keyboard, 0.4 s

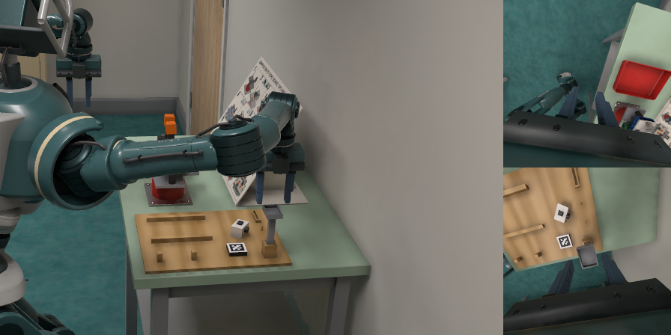R 100 785 1577, 0 100 1, 98 0 20, 51. L -396 743 1979, 0 100 -1, 98 1 21, 32. Base. Camera 930, 3 41 91, 100 -7 0

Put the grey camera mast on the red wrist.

R> d2 f28 s1 q1 j1
